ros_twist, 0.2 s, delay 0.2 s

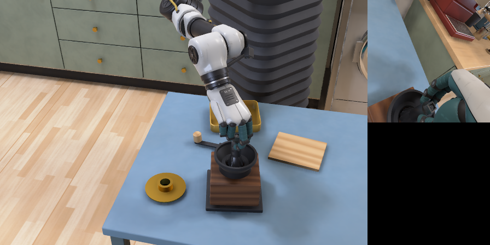R 508 -536 173, 3 0 -100, 100 -6 3, 15, tips 15 31 124, 24 60 125, 6 61 126, -10 42 56, -22 41 51. Base. Camera 1186 -1091 902, -68 41 -61, 54 84 -3

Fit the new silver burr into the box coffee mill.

twist: {linear: {x: -0.001, y: -0.001, z: -0.015}, angular: {x: 0.00, y: 0.00, z: 0.00}}
gripper: {position: 0.001}
thumb: {thumb_x: 0.000, thumb_y: 0.000, thumb_z: 0.000}
index: {index_x: 0.000, index_y: 0.000, index_z: 0.000}
middle: {middle_x: 0.000, middle_y: 0.000, middle_z: 0.000}
ring: {ring_x: 0.000, ring_y: 0.000, ring_z: 0.000}
little: {little_x: 0.000, little_y: 0.000, little_z: 0.000}
cmd_vel: {linear: {x: 0.000, y: 0.000}, angular: {z: 0.00}}
